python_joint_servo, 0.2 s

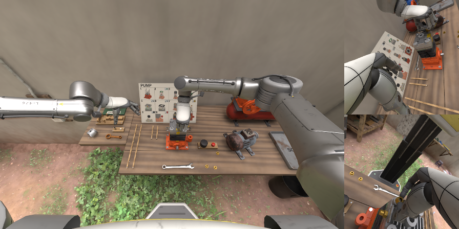R joints 74 34 -77 91 116 -89 -103, 529 -63 219, 0 -1 -100, -99 15 0, 4, tips 17 36 122, 19 65 124, 7 47 80, -11 43 71. L joints 69 80 -90 129 60 -30 26, 548 236 279, 0 0 -100, -62 79 0, 104, tips 9 10 133, 25 -111 135, 7 -113 136, -11 -113 132. Torso joints 845. Base. Head 0 49. Camera 135 3 781, 66 0 -75, 0 -100 0
right.servo_j([1.286, 0.596, -1.350, 1.597, 2.021, -1.553, -1.792])
right.gripper.move(0.004)
right.move_thumb(0.017, 0.036, 0.122)
right.move_index(0.019, 0.065, 0.124)
right.move_middle(0.007, 0.047, 0.080)
right.move_ring(-0.011, 0.043, 0.071)
left.servo_j([1.197, 1.399, -1.578, 2.256, 1.041, -0.529, 0.457])
left.gripper.move(0.104)
left.move_thumb(0.009, 0.010, 0.133)
left.move_index(0.025, -0.111, 0.135)
left.move_middle(0.007, -0.113, 0.136)
left.move_ring(-0.011, -0.113, 0.132)
torso.move(0.845)
base.move(0.000, 0.000, 0.000)
head.move(0.001, 0.850)

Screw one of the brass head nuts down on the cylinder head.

right.servo_j([1.239, 0.720, -1.333, 1.702, 2.027, -1.276, -1.435])
right.gripper.move(0.003)
right.move_thumb(0.016, 0.036, 0.122)
right.move_index(0.019, 0.064, 0.123)
right.move_middle(0.007, 0.047, 0.079)
left.servo_j([1.196, 1.398, -1.577, 2.256, 1.038, -0.529, 0.459])
left.gripper.move(0.103)
left.move_index(0.025, -0.112, 0.135)
